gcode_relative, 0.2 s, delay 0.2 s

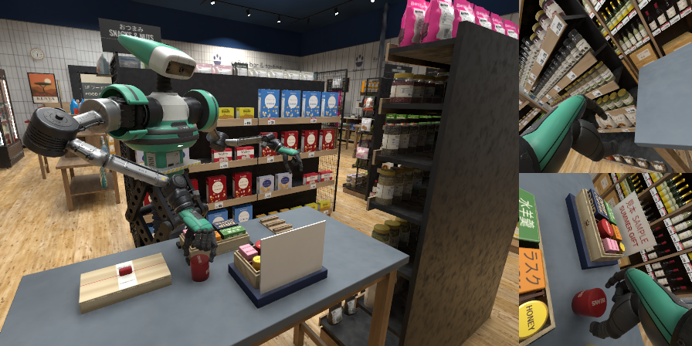R 409 -292 75, 5 -29 -95, 99 13 1, 47, tips 15 4 124, 15 89 126, 7 43 74, -10 41 66, -21 40 59. L 445 415 186, 35 0 -94, -94 2 -35, 27, tips 15 -18 125, 15 -76 126, 6 -43 74, -10 -40 66, -21 -39 59. Base. Camera 892 -828 518, -45 85 -26, 88 47 1

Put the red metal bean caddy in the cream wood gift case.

T1 G91 G1 X0.3 Y-0.1 Z-0.7 A0.0 B0.0 C0.0 S46.7
T2 G91 G1 X0.0 Y0.0 Z0.0 A0.0 B0.0 C0.0 S27.3
